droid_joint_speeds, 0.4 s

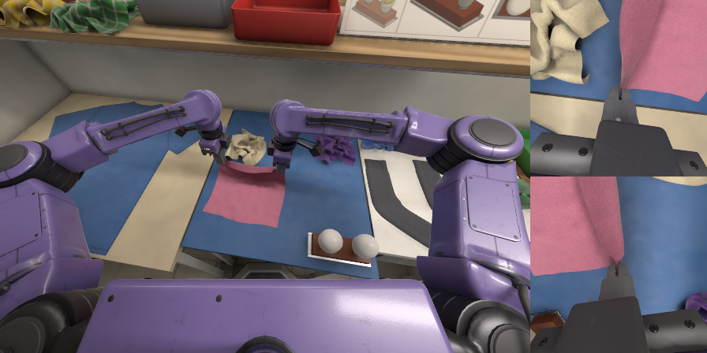R joints 101 29 79 104 -51 -99 24, 460 -54 81, 0 0 -100, 98 -19 0, 2. L joints 95 43 85 102 -53 -107 -9, 502 155 80, 0 0 -100, -98 19 0, 2. Torso joints 623. Base. Head 0 57. Camera 120 0 566, 54 0 -84, 0 -100 0

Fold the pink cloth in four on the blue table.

[0.06, 0.02, 0.00, 0.32, -0.01, 0.02, 0.29, 0.95, 0.04, 0.22, -0.03, 0.38, 0.00, 0.01, 0.15, 0.95, 0.001, 0.000, 0.000, 0.000, 0.00, 0.00]
